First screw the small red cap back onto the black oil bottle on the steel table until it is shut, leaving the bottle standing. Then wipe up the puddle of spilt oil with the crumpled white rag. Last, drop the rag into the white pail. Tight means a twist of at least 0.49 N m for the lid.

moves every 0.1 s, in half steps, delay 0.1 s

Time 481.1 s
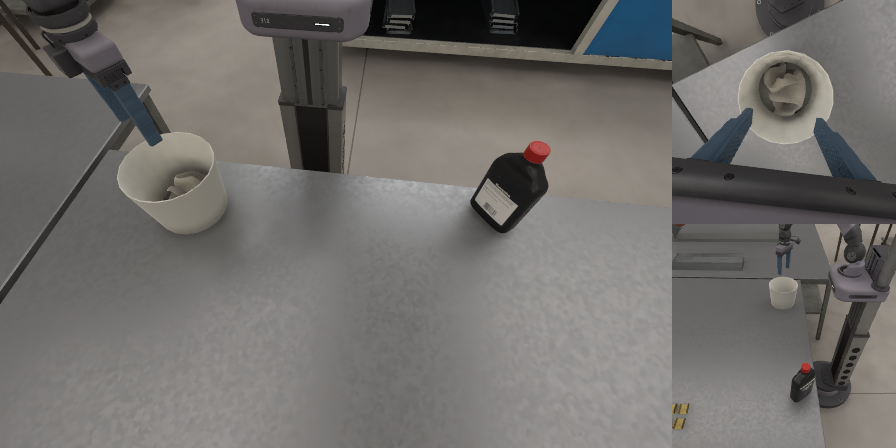C559 R408604361500600500577500437090e445486408

hold
hold
hold
hold
hold
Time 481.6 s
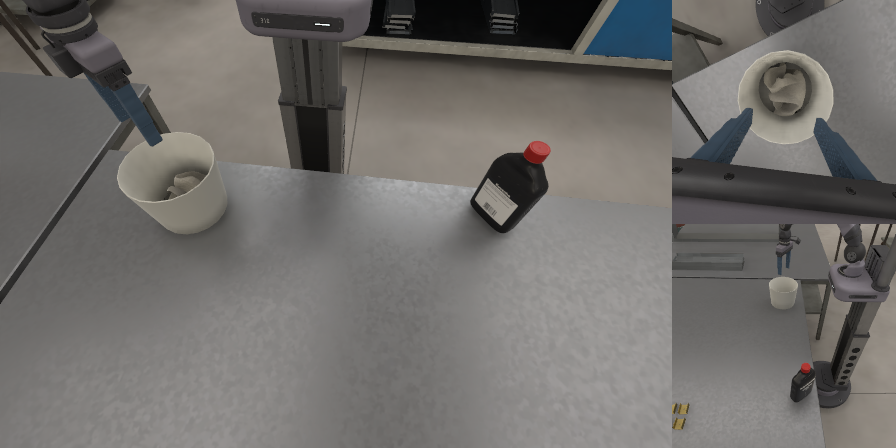C559 R408604361500600500577500437090e445486408

hold
hold
hold
hold
hold
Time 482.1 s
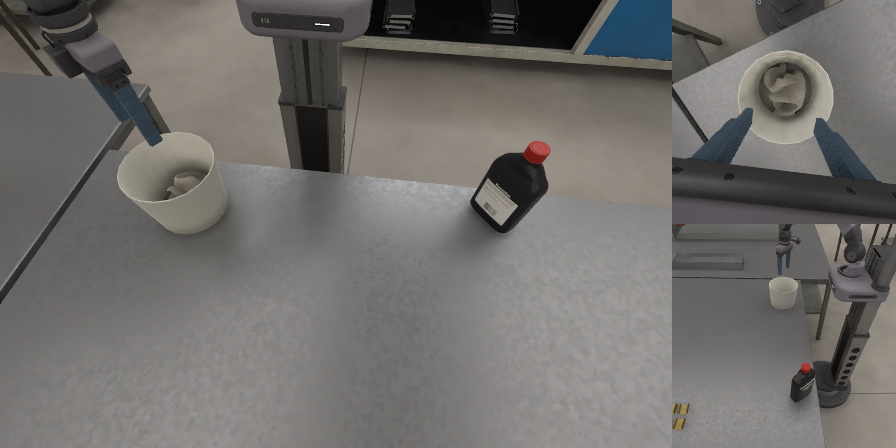C559 R408604361500600500577500437090e445486408

hold
hold
hold
hold
hold
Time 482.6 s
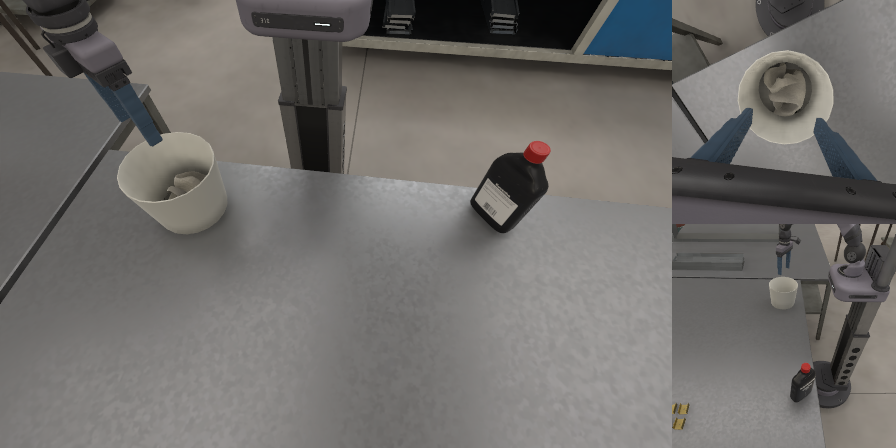C559 R408604361500600500577500437090e445486408

done
